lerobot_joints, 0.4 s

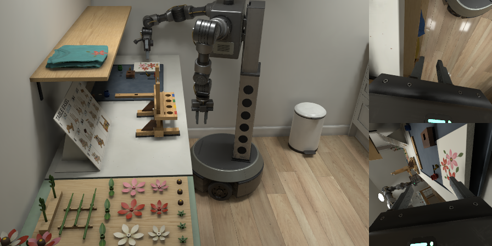R joints 78 22 -95 42 -67 64 -80, 603 -135 896, -26 87 -42, 11 -41 -91, 92. L joints -5 109 -79 133 -6 -25 -158, 104 537 789, 1 3 -100, -96 -27 -2, 31. Torso joints 710. Base. Camera -138 2141 1734, 17 -84 -51, -98 -21 1
{"right_j1.pos": 78.2, "right_j2.pos": 21.7, "right_j3.pos": -94.9, "right_j4.pos": 42.0, "right_j5.pos": -67.1, "right_j6.pos": 64.1, "right_j7.pos": -80.1, "right_grip.pos": 83, "left_j1.pos": -4.6, "left_j2.pos": 109.4, "left_j3.pos": -78.8, "left_j4.pos": 133.1, "left_j5.pos": -5.9, "left_j6.pos": -25.4, "left_j7.pos": -158.5, "left_grip.pos": 28, "t1.pos": 710.4, "forward.pos": 0.0, "left.pos": 0.0, "turn_left.pos": 0.0}

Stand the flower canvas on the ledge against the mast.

{"right_j1.pos": 80.4, "right_j2.pos": 20.0, "right_j3.pos": -107.1, "right_j4.pos": 35.6, "right_j5.pos": -60.4, "right_j6.pos": 75.7, "right_j7.pos": -78.7, "right_grip.pos": 83, "left_j1.pos": -4.6, "left_j2.pos": 109.4, "left_j3.pos": -78.7, "left_j4.pos": 133.0, "left_j5.pos": -5.9, "left_j6.pos": -25.3, "left_j7.pos": -158.5, "left_grip.pos": 28, "t1.pos": 710.5, "forward.pos": 0.0, "left.pos": 0.0, "turn_left.pos": 0.0}
